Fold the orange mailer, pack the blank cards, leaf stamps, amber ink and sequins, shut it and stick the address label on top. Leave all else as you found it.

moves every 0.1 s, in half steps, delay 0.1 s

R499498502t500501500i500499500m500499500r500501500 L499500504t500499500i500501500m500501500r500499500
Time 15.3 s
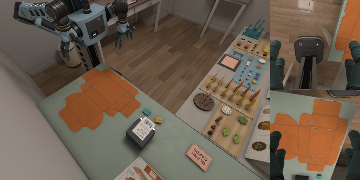C554 R413617408500600500557500582112t519434631i519566631m481566631r481434631e347580443 L483628450500600500443500418112t519566631i519434631m481434631r481566631e472601521

Rt500505500i500495500m500495500r500505500 Lt500495500i500505500m500505500r500495500
hold
Rt500505500i500496500m500496500r500504500 Lt500495500i500505500m500505500r500495500
Rt500504500i500496500m500496500r500504500 Lt500495500i500505500m500505500r500495500
Rt500504500i500496500m500496500r500504500 Lt500495500i500505500m500505500r500495500
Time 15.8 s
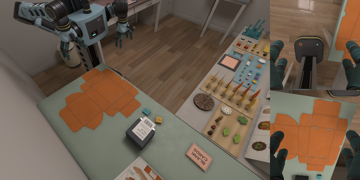C554 R413617408500600500557500582106t519439631i519561631m481561631r481439631e347580443 L483628450500600500443500418106t519561631i519439631m481439631r481561631e472601521

Rt500504500i500496500m500496500r500504500 Lt500495500i500504500m500504500r500495500
Rt500504500i500496500m500496500r500504500 Lt500496500i500504500m500504500r500496500
Rt500504500i500496500m500496500r500504500 Lt500496500i500504500m500504500r500496500
Rt500504500i500496500m500496500r500504500 Lt500496500i500504500m500504500r500496500
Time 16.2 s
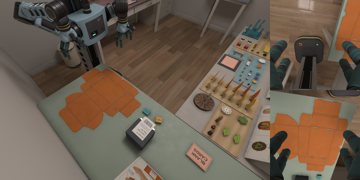C554 R413617408500600500557500582093t519446631i519555632m481555632r481445632e347580443 L483628450500600500443500418092t519554631i519445631m481445631r481554631e472601521

Rt500504500i500496500m500496500r500504500 Lt500496500i500504500m500504500r500496500
Rt500504500i500496500m500496500r500504500 Lt500495500i500504500m500504500r500496500
Rt500504500i500496500m500496500r500504500 Lt500495500i500504500m500504500r500496500
Rt500504500i500496500m500496500r500504500 Lt500495500i500504500m500504500r500496500
Rt500504500i500496500m500496500r500504500 Lt500495500i500504500m500504500r500496500
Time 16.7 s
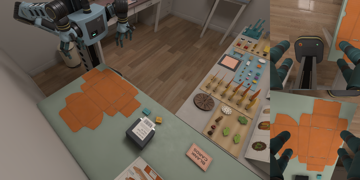C554 R413617408500600500557500582084t519451631i519551631m481551631r481449631e347580443 L483628450500600500443500418083t519548631i519450631m481450631r481550631e472601521

Rt500504500i500496500m500496500r500504500 Lt500495500i500504500m500504500r500496500
Rt500504500i500496500m500496500r500504500 Lt500495500i500504500m500504500r500496500
Rt500504500i500496500m500496500r500504500 Lt500495500i500504500m500504500r500495500
Rt500504500i500496500m500496500r500504500 Lt500495500i500504500m500504500
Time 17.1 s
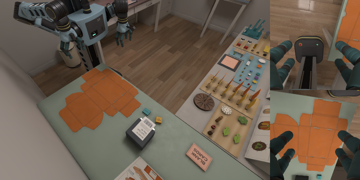C554 R413617408500600500557500582075t519455631i519547631m481547631r481453631e347580443 L483628450500600500443500418072t519542631i519454631m481454631r481546631e472601521

Rt500504500i500496500m500496500r500504500 Lt500495500i500505500m500505500r500495500
Rt500504500i500496500m500496500r500504500 Lt500495500i500505500m500505500r500495500
Rt500505500i500496500m500496500r500504500 Lt500495500i500505500m500505500r500495500
Rt500505500i500496500m500496500r500504500 Lt500495500i500505500m500505500r500495500
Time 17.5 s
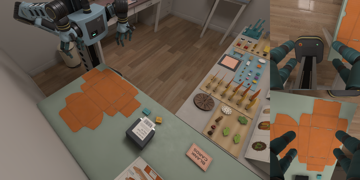C554 R413617408500600500557500582066t519460631i519542631m481542631r481458631e347580443 L483628450500600500443500418062t519536631i519459631m481459631r481541631e472601521

Rt500505500i500496500m500496500r500504500 Lt500495500i500505500m500505500r500495500
Rt500505500i500496500m500496500r500504500 Lt500495500i500505500m500505500r500495500
Rt500505500i500495500m500495500r500505500 Lt500495500i500505500m500505500r500495500
Rt500505500i500495500m500495500r500505500 Lt500495500i500505500m500505500r500495500
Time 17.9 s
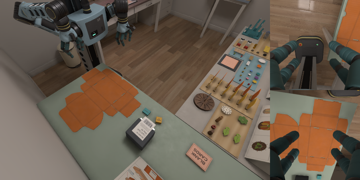C554 R413617408500600500557500582056t519466631i519538631m481538631r481462631e347580443 L483628450500600500443500418050t519530631i519464631m481464631r481536631e472601521

Rt500505500i500495500m500495500r500505500 Lt500495500i500505500m500505500r500495500
Rt500505500i500495500m500495500r500505500 Lt500495500i500505500m500505500r500495500
Rt500506500i500495500m500495500r500505500 Lt500494500i500505500m500505500r500495500
Rt500506500i500495500m500495500r500505500 Lt500494500i500505500m500505500r500495500
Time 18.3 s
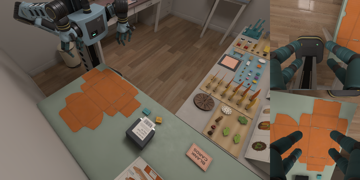C554 R413617408500600500557500582045t519472631i519533631m481533631r481467631e347580443 L483628450500600500443500418039t519524631i519469631m481469631r481530631e472601521

Rt500506500i500494500m500494500r500506500 Lt500494500i500506500m500506500r500494500
Rt500506500i500494500m500494500r500506500 Lt500494500i500506500m500506500r500494500
Rt500506500i500494500m500494500r500506500 Lt500494500i500506500m500506500r500494500
Rt500506500i500494500m500494500r500506500 Lt500494500i500506500m500506500r500494500
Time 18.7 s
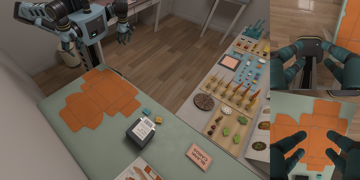C554 R413617408500600500557500582032t519479631i519527632m481527632r481473632e347580443 L483628450500600500443500418026t519517631i519475631m481475631r481524631e472601521

Rt500506500i500494500m500494500r500506500 Lt500494500i500506500m500506500r500494500
Rt500506500i500494500m500494500r500506500 Lt500494500i500506500m500506500r500494500
Rt500506500i500494500m500494500r500506500 Lt500494500i500506500m500506500r500494500
Rt500506500i500494500m500494500r500506500 Lt500494500i500506500m500506500r500494500
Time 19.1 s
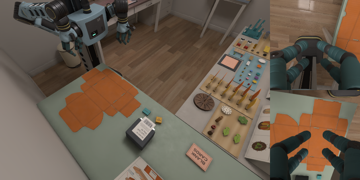C554 R413617408500600500557500582018t519486631i519520632m481520632r481480632e347580443 L483628450500600500443500418012t519510631i519482631m481482631r481517631e472601521

Rt500506500i500494500m500494500r500506500 Li500506500m500506500r500494500
Rt500506500i500494500m500494500r500506500 Li500506500m500506500r500494500
Ri500494500m500494500r500506500 Li500506500m500506500r500494500
Ri500494500m500494500r500506500 Li500506500m500506500r500494500
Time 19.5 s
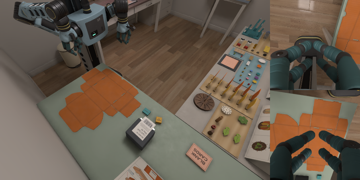C554 R413617408500600500557500582004t519494632i519513632m481513632r481487632e347580443 L483628450500600500443500418000t519504631i519489631m481489631r481511631e472601521

Ri500494500m500494500r500506500 Li500504499r500497499
Ri500494499m500494499r500506499 Lt500491495i500515493m500514493r500486493
Rt500509495i500485493m500486493r500514493 Lt500497498i500505497m500504498r500496498
Lt500497498i500505497r500496498
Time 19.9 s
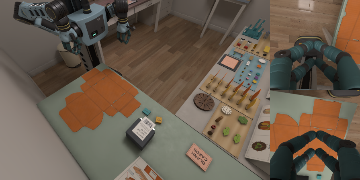C554 R413617408500600500557500582000t519495632i519509632m481507632r481493632e347580443 L483628450500600500443500418000t519504631i519492632m481494631r481506631e472601521

Rt500504498i500494497m500495498r500505498 Lt500497499i500505498m500504498r500496498
Rt500502498i500495497m500497498r500503498 Li500505498m500504498r500496498
Ri500496497
R499498504t500503499i500495498m500497498r500503498 Lt500497498
R500498506t500503499 L498498509
Ri500496498
Lt500498499i500505498
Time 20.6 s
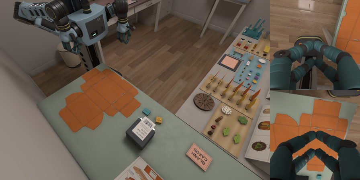C554 R413617408500600500557500582000t519495631i519508631m481507630r481493630e347580443 L483628451500600500443500418000t519504631i519492631m481493631r481506631e472601521

hold
Rt500502499 Lm500503498r500497498
Li500504498
R499496504
R499490504e502492499 L499492504e499494498
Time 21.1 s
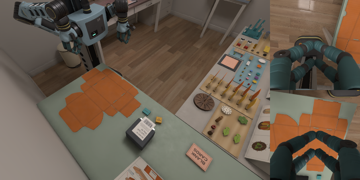C554 R413617409500600500557500582000t519495631i519508631m481507630r481493630e347580443 L483628451500600500443500418000t519505631i519492631m481493630r481506630e473600522

R499476504e502480499 L499478504e499480498
R499462502e501462498 L499462504e498464499
R499446502e504452499 L499446504e493452496
R499434502e506444500 L497434505t500498499e483448491
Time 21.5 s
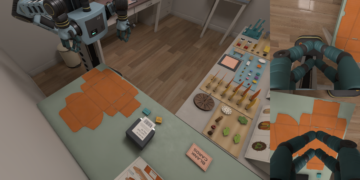C554 R413612409500600500557500582000t519495631i519508631m481507630r481493630e347577443 L483623451500600500443500418000t519505631i519492631m481493630r481506630e473597522

R499436504e504446501 L497438505e485448492
R499444504e504448499 L499444502e490450495
R501448504e502448499 L501448504e497450497
R501448502e501448498 L501448504e499450498
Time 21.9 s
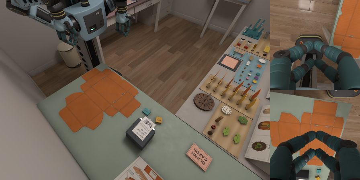C554 R413601409500600500557500582000t519495631i519508631m481507630r481493630e348568443 L483613451500600500443500418000t519505631i519492631m481493630r481506630e471588521

R501448502e501448498 L499448504t500498499e500450500
R499446504e501448498 L499448504e499448498
R499448504e502448499 L497448505e500448500
R499450504t500501499e500450500 L499452504e502450499
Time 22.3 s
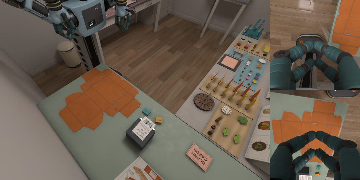C554 R413592409500600500557500582000t519495631i519508631m481507630r481493630e348558443 L483603451500600500443500418000t519505631i519492631m481493630r481506630e471579521

R499460502i500496499e499454496 L499460504e512454505
R499474502e499468496 L499476504e511468503
Rt500502499 Li500503498
Ri500497498
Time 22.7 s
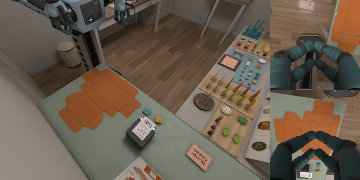C554 R413586409500600500557500582000t519495631i519508631m481507630r481493630e347550443 L483597451500600500443500418000t519505631i519492631m481493630r481506630e473570522

hold
R499498504
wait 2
L502500506500498500500
L509504508499492502500
L520510513499480504500
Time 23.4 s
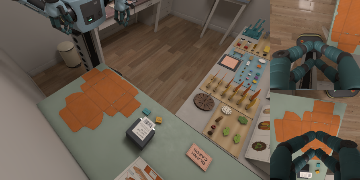C554 R413586409500600500557500582000t519495630i519508630m481507630r481493630e347550443 L483597451500600500443500418000t519505630i519491630m481493630r481506630e473570522

L535520521498464509500
L550530529498448513500
L566538539499434517500e577532542
L575548551499420519500e589544555
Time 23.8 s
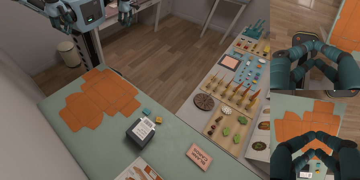C554 R413586409500600500557500582000t519495630i519508630m481507630r481493630e347550443 L488600453495600499460497409000t519505630i519491630m481493630r481506630e480571526

L583558561502408520500e593554569
L585568575504396522500e594560587
L587574589507386525500e590568601
L583580605510378526500e582576618
